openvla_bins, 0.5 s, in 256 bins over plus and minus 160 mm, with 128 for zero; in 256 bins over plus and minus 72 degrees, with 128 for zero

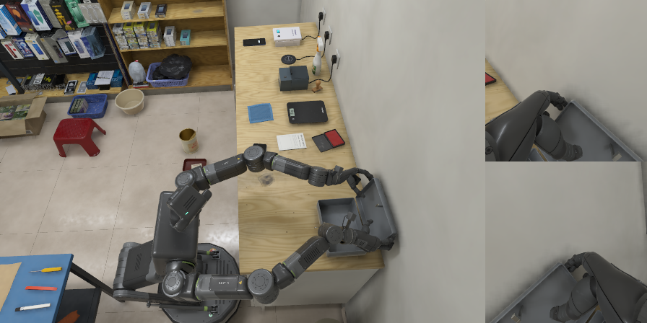R 527 264 1226, 72 -25 65, 64 61 -47, 80, tips 15 0 124, 23 94 126, 6 95 125, -10 40 66, -21 39 60. L 518 106 1341, 77 63 2, -56 69 -46, 80, tips 15 0 124, 24 -94 125, 6 -95 125, -10 -40 66, -22 -39 60. Base. Camera 2275, -5 -58 -81

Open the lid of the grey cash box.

129 138 121 127 128 127 199 128 128 128 129 130 128 128 128 128 128 128 128 128 128 128 119 109 142 128 129 129 203 128 128 128 128 124 128 128 128 128 128 128 128 128 128 128 128 128 128
